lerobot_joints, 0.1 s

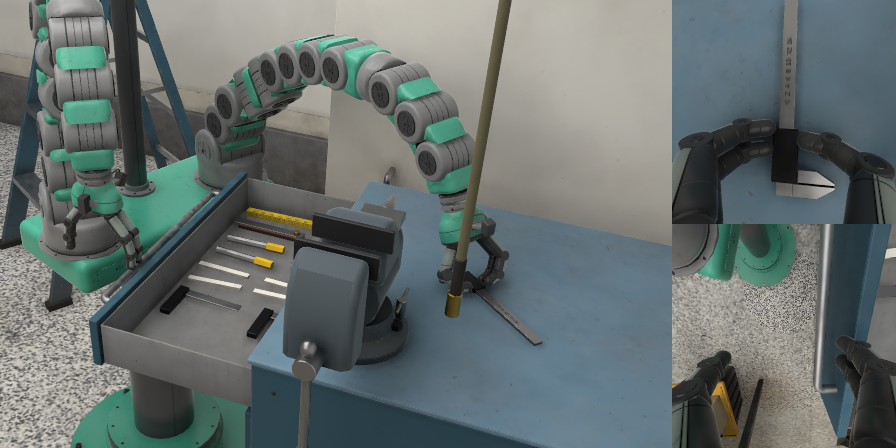R joints 24 -5 -3 34 7 19 -52, 301 -325 99, 0 0 -100, 92 38 0, 116, tips 0 -68 145, 12 65 147, -12 66 147. L joints -9 17 -2 9 -1 21 81, 868 56 123, 46 -4 -89, -35 -93 -14, 21, tips 0 21 129, 12 -16 131, -12 -17 130. Camera 1395 -988 917, -54 66 -52, 75 66 6
{"right_j1.pos": 24.2, "right_j2.pos": -5.1, "right_j3.pos": -3.3, "right_j4.pos": 34.4, "right_j5.pos": 7.4, "right_j6.pos": 19.2, "right_j7.pos": -52.4, "right_grip.pos": 92, "right_thumb_x.pos": 0.0, "right_thumb_y.pos": -68.1, "right_thumb_z.pos": 145.3, "right_index_x.pos": 11.5, "right_index_y.pos": 64.6, "right_index_z.pos": 147.3, "right_middle_x.pos": -11.5, "right_middle_y.pos": 65.7, "right_middle_z.pos": 147.1, "left_j1.pos": -8.6, "left_j2.pos": 17.2, "left_j3.pos": -2.4, "left_j4.pos": 9.4, "left_j5.pos": -0.7, "left_j6.pos": 21.3, "left_j7.pos": 80.8, "left_grip.pos": 17, "left_thumb_x.pos": 0.0, "left_thumb_y.pos": 21.3, "left_thumb_z.pos": 129.4, "left_index_x.pos": 11.5, "left_index_y.pos": -16.2, "left_index_z.pos": 131.3, "left_middle_x.pos": -11.5, "left_middle_y.pos": -17.3, "left_middle_z.pos": 130.4}

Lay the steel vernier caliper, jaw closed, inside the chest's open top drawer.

{"right_j1.pos": 24.0, "right_j2.pos": -5.1, "right_j3.pos": -3.3, "right_j4.pos": 34.4, "right_j5.pos": 7.5, "right_j6.pos": 19.3, "right_j7.pos": -52.2, "right_grip.pos": 93, "right_thumb_x.pos": 0.0, "right_thumb_y.pos": -68.1, "right_thumb_z.pos": 145.0, "right_index_x.pos": 11.5, "right_index_y.pos": 66.4, "right_index_z.pos": 146.3, "right_middle_x.pos": -11.5, "right_middle_y.pos": 67.1, "right_middle_z.pos": 146.7, "left_j1.pos": -8.6, "left_j2.pos": 15.0, "left_j3.pos": -3.0, "left_j4.pos": 12.4, "left_j5.pos": -1.0, "left_j6.pos": 19.5, "left_j7.pos": 83.7, "left_grip.pos": 5, "left_thumb_x.pos": 0.0, "left_thumb_y.pos": 14.3, "left_thumb_z.pos": 126.4, "left_index_x.pos": 11.5, "left_index_y.pos": -9.2, "left_index_z.pos": 127.3, "left_middle_x.pos": -11.5, "left_middle_y.pos": -13.2, "left_middle_z.pos": 129.1}
